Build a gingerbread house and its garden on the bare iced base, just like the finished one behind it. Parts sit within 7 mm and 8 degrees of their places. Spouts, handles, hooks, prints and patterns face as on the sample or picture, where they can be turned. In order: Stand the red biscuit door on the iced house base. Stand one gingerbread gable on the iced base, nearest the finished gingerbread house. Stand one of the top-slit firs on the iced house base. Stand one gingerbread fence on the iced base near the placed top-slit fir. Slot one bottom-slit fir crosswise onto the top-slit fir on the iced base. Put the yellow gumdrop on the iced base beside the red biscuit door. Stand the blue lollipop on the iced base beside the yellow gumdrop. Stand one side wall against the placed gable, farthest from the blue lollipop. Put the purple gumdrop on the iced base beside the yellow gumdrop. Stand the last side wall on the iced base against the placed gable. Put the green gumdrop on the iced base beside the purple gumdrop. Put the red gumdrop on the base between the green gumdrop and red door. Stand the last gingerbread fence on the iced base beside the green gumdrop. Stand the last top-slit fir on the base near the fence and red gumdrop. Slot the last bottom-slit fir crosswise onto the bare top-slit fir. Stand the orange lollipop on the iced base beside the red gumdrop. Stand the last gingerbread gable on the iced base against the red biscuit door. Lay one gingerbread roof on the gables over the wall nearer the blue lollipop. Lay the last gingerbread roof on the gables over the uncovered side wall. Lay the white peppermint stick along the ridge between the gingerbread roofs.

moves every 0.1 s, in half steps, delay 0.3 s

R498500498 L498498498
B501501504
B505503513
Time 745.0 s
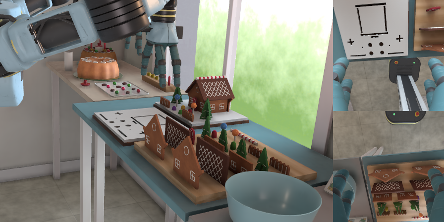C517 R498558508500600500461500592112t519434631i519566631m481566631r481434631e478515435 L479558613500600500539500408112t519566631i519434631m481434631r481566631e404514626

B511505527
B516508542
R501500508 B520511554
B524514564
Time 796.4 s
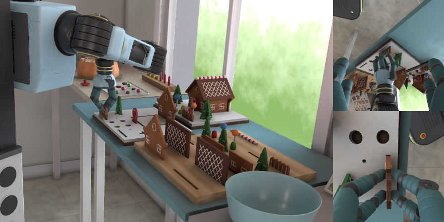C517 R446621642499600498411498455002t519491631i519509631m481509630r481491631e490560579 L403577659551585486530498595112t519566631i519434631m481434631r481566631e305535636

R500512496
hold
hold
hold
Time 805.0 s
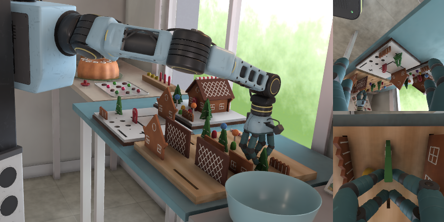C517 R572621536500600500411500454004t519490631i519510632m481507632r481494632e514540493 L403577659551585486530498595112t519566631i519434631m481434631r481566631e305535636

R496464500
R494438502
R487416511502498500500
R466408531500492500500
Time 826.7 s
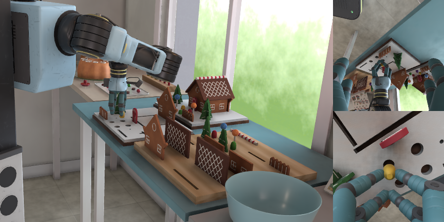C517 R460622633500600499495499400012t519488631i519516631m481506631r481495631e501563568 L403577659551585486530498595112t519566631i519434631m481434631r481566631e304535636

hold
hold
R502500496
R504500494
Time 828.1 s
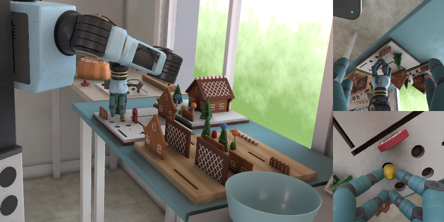C517 R461623632500600500495500400012t519488631i519516631m481506631r481495631e502564567 L403577659551585486530498595112t519566631i519434631m481434631r481566631e304535636

R500510498
R500512498
R500512498
R502512498
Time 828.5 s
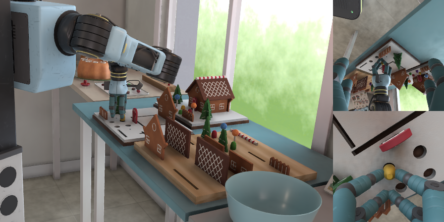C517 R461624633501600500496500400012t519488631i519516631m481506631r481495631e501564568 L403577659551585486530498595112t519566631i519434631m481434631r481566631e304535636

R502508496
hold
hold
R500500498
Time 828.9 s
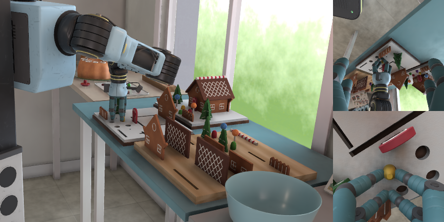C517 R461626633501600500496500400012t519488631i519516631m481506631r481495631e501565568 L403577659551585486530498595112t519566631i519434631m481434631r481566631e304535636

hold
Rt500506498i500489496m500488495r500512495
Rt500502499i500495498m500495498r500505498
Rt500499500i500501500m500501500r500499500
Rt500497500i500503500m500503500r500497500
Rt500496500i500505500m500505500r500495500
Rt500486500i500514500m500518500r500482500
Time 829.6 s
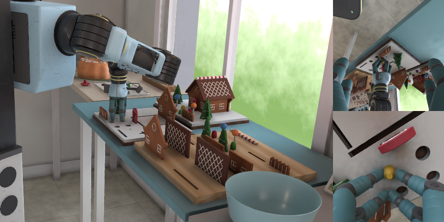C517 R461627633501600500496500400012t519487631i519516631m481506631r481494631e501565568 L403577659551585486530498595112t519566631i519434631m481434631r481566631e304535636

Rt500489500i500511500m500519499r500480499
Rt500493500i500505500m500520499r500479499
Ri500499500m500509499r500484498
Ri500497500m500502500r500495500
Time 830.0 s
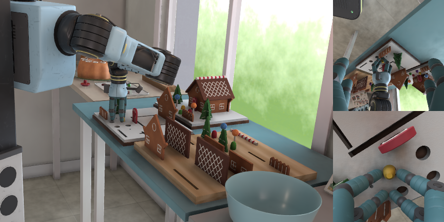C517 R461627633501600500496500400023t519482631i519521631m481511631r481490631e501565568 L403577659551585486530498595112t519566631i519434631m481434631r481566631e304535636

Rm500498500r500502500
Rr500505501
hold
hold
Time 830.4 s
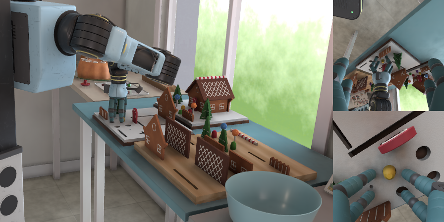C517 R461627633501600500496500400035t519475631i519526631m481528631r481469630e501565568 L403577659551585486530498595112t519566631i519434631m481434631r481566631e304535636

R502498498
R502478496r500501500
R506450496
R521420490500498500500
R543402483500494500500
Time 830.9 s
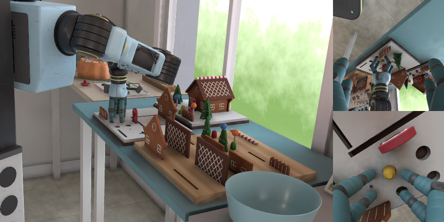C517 R461627633501600500496500400034t519475631i519525631m481526631r481474631e501565568 L403577659551585486530498595112t519566631i519434631m481434631r481566631e304535636

R574410471500484500500
R600430463498474500500
R617458455498468500500
R625476453498464500500
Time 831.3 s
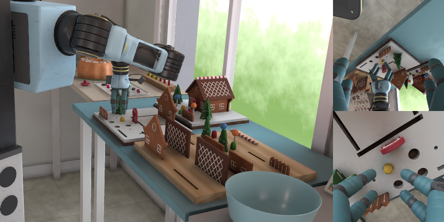C517 R464616632501600500497500400034t519475631i519525631m481526631r481475631e504561566 L403577659551585486530498595112t519566631i519434631m481434631r481566631e304535636

R627486453500464500500
R629488453500462500500
R629488453500464500500
R629488453498464500500
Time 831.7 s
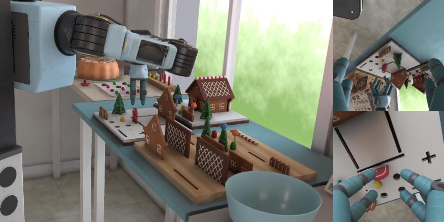C517 R482606625500600500514500401034t519475631i519525631m481526631r481475631e513555555 L403577659551585486530498595112t519566631i519434631m481434631r481566631e304535636

R627488453500464500500
R627490453500462500500
R627490453500462498500
R627490453500462498500
